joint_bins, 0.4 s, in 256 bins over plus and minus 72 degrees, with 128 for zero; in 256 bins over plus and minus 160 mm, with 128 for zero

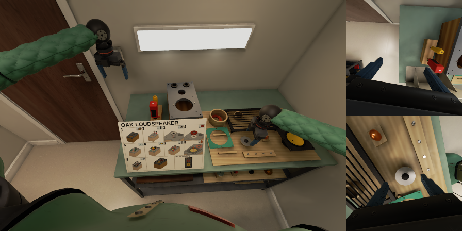R joints 44 67 -69 117 65 -78 -40, 599 -381 85, 0 0 -100, -100 1 0, 86. L joints 71 65 -68 112 84 -97 45, 705 391 356, 0 0 -100, 0 -100 0, 110. Torso joints 828. Base. Camera 138 10 781, 62 8 -78, 13 -99 0

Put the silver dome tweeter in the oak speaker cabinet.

125 126 126 125 124 131 129 198 128 128 128 128 128 128 128 255 128 128 128 128
